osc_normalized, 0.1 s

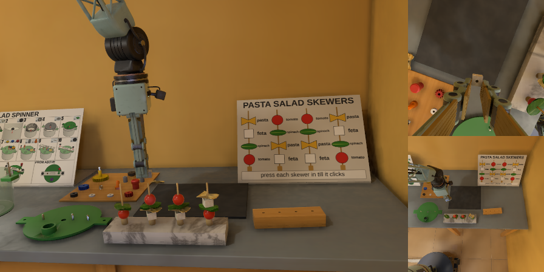R 619 421 126, 2 2 -100, -36 -93 -2, 20. Base. Camera 405 -496 404, 40 89 -21, 90 -42 -6

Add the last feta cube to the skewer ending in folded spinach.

[-0.085, -0.106, 0.049, -0.008, -0.009, 0.045, 1.00, 0.000, 0.000, 0.000]
